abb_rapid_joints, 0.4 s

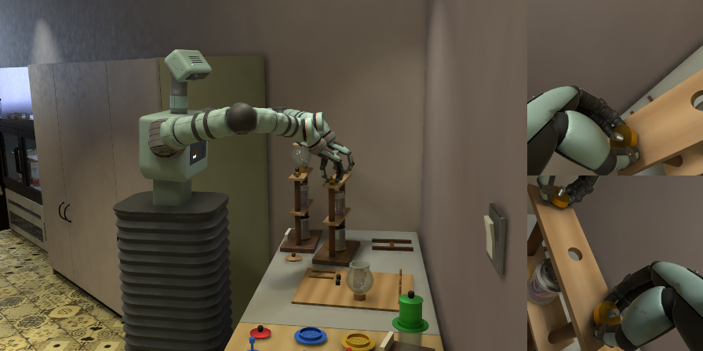R joints 101 45 -92 89 90 -59 71, 579 -50 303, -1 0 -100, 93 36 -1, 22, tips 11 22 104, 18 56 105, 3 56 105. L joints 86 46 -71 87 84 -90 97, 604 118 301, -1 0 -100, -99 -11 1, 22, tips 15 -21 104, 18 -56 105, 3 -56 104. Torso joints 299. Base. Camera 736 -1928 697, -20 96 -20, 98 20 -3
T_ROB_R: MoveAbsJ [101.3,45.0,-92.3,89.2,90.1,-59.2,70.6], vmax, fine, tool0;
T_ROB_R: g_MoveTo 22.0;
T_ROB_R: Set_thumb [11.3,21.6,103.9];
T_ROB_R: Set_index [17.9,56.4,105.2];
T_ROB_R: Set_middle [3.4,55.9,105.0];
T_ROB_L: MoveAbsJ [86.1,45.6,-71.1,87.2,83.8,-90.2,96.5], vmax, fine, tool0;
T_ROB_L: g_MoveTo 22.3;
T_ROB_L: Set_thumb [15.4,-21.0,104.0];
T_ROB_L: Set_index [18.1,-56.3,104.9];
T_ROB_L: Set_middle [3.4,-55.6,104.1];
Set_torso [298.9];
Set_base [0.0,0.0,0.0];

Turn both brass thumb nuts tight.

T_ROB_R: MoveAbsJ [110.4,35.8,-102.3,86.1,95.5,-78.7,116.8], vmax, fine, tool0;
T_ROB_R: g_MoveTo 7.1;
T_ROB_R: Set_thumb [14.3,33.5,101.0];
T_ROB_R: Set_index [17.2,47.4,102.9];
T_ROB_R: Set_middle [3.6,53.9,103.4];
T_ROB_L: MoveAbsJ [79.4,50.0,-63.0,84.9,91.7,-70.2,44.5], vmax, fine, tool0;
T_ROB_L: g_MoveTo 7.6;
T_ROB_L: Set_thumb [13.7,-32.2,101.3];
T_ROB_L: Set_index [17.7,-47.7,102.5];
T_ROB_L: Set_middle [3.5,-53.6,103.2];
